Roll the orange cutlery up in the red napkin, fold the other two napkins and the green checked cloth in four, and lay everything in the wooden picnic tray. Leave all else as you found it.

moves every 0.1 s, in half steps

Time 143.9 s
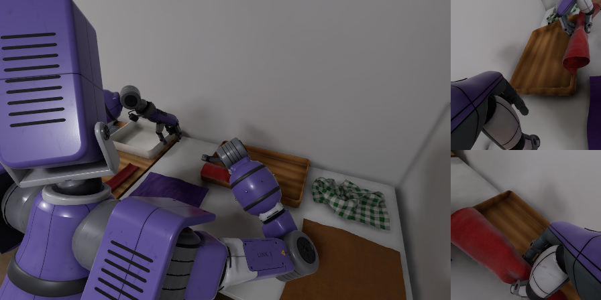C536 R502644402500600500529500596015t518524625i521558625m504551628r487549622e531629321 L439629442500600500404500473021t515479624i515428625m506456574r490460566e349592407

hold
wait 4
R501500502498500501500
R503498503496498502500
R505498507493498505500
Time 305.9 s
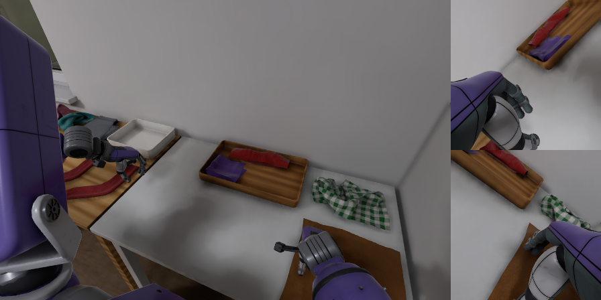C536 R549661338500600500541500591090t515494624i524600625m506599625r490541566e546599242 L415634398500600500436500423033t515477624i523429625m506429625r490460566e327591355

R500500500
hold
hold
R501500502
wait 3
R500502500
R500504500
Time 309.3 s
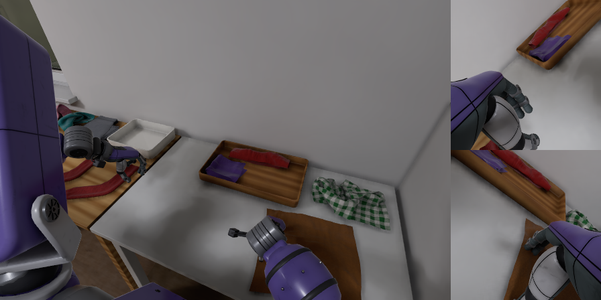C536 R522664350500600500542500591090t515494624i524600625m506599625r490541566e543615258 L415634398500600500436500423033t515477624i523429625m506429625r490460566e327591355

R458502520
R458502518
R458502518
R459502517
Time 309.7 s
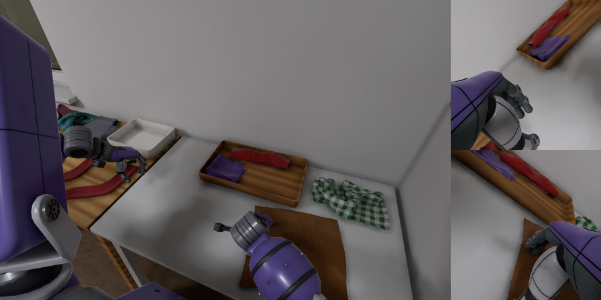C536 R513664354500600500542500591090t515494624i524600625m507599625r490541566e540621266 L415634398500600500436500423033t515477624i523429625m506429625r490460566e327591355

R459502517e488516538
R460502519m500500499
R458502520
R460502519
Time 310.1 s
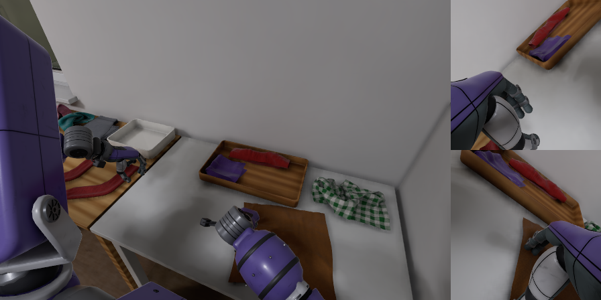C536 R504664358500600500542500591090t515494624i524600625m507599625r490541566e537625274 L415634398500600500436500423033t515477624i523429625m506429625r490460566e327591355

R458500518m500500501
R459500517
R459500517i500499500
R460502519
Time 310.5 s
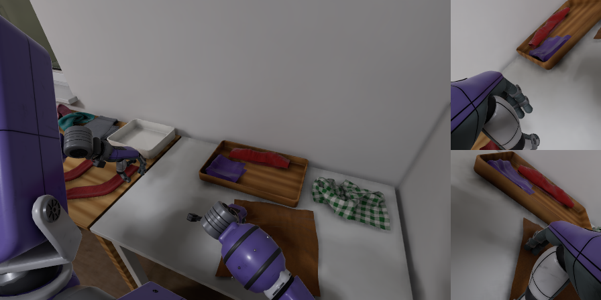C536 R495664362500600500542500591090t515494624i524599625m506599625r490541566e533629281 L415634398500600500436500423033t515477624i523429625m506429625r490460566e327591355

R460502519
R459502517
R459502517e478506535
R458502518
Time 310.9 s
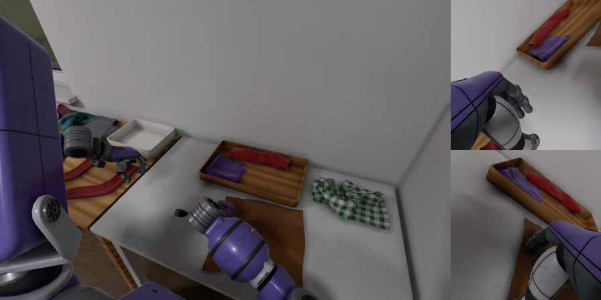C536 R487664366500600500542500591089t515494624i523599625m506599625r490541566e527631289 L415634398500600500436500423033t515477624i523429625m506429625r490460566e327591355

R458502518
R458502518
R458502518
R460502519
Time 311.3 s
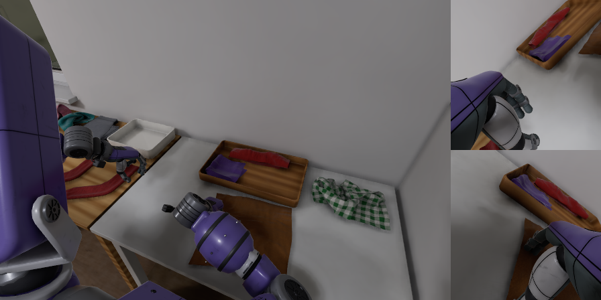C536 R478664370500600500542500591089t515494624i523599625m506599625r490541566e521633297 L415634398500600500436500423033t515477624i523429625m506429625r490460566e327591355

R460502519m500500501
R459502517
R458502518
R459502517e471498529
